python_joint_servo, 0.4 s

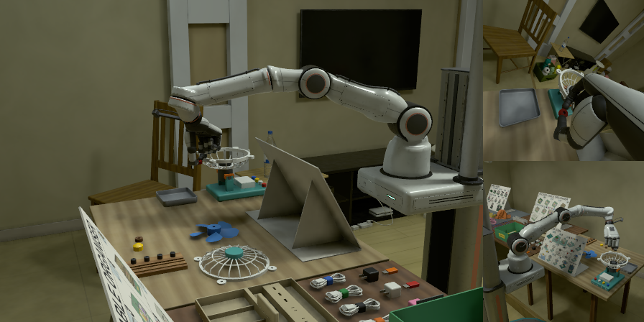R joints 13 61 40 -76 118 78, 709 -296 159, -2 -5 -100, -63 -78 5, 8, tips 24 45 154, 25 84 156, 9 63 92, -14 60 82, -31 58 74. Torso joints 583. Base. Camera 1097 1404 631, -29 -92 -26, -95 31 -1
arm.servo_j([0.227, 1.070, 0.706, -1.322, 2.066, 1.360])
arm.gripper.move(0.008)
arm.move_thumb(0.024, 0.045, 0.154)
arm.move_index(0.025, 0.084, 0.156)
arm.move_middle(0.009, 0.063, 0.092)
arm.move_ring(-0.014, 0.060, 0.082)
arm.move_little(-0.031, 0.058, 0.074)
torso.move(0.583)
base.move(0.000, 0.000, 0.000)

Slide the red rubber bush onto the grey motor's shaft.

arm.servo_j([0.303, 0.755, 1.153, -1.218, 1.732, 1.425])
arm.gripper.move(0.000)
arm.move_thumb(0.024, 0.047, 0.154)
arm.move_index(0.026, 0.081, 0.155)
arm.move_middle(0.009, 0.062, 0.091)
arm.move_ring(-0.014, 0.060, 0.081)
arm.move_little(-0.030, 0.058, 0.075)
